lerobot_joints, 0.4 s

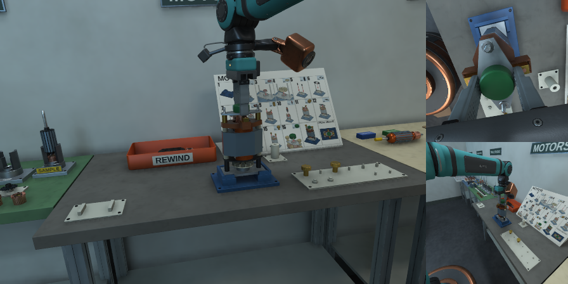R joints 0 3 95 0 82 108, 691 0 195, 0 0 -100, 95 -31 0, 43. Base. Camera 110 379 313, 86 -43 -28, -47 -88 -6
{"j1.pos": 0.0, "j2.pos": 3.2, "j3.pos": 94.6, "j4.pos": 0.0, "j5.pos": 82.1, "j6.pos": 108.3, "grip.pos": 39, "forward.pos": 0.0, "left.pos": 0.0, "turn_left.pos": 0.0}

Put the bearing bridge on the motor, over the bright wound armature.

{"j1.pos": 0.0, "j2.pos": 3.0, "j3.pos": 94.9, "j4.pos": 0.2, "j5.pos": 81.7, "j6.pos": 107.7, "grip.pos": 53, "forward.pos": -0.1, "left.pos": -0.2, "turn_left.pos": 0.0}
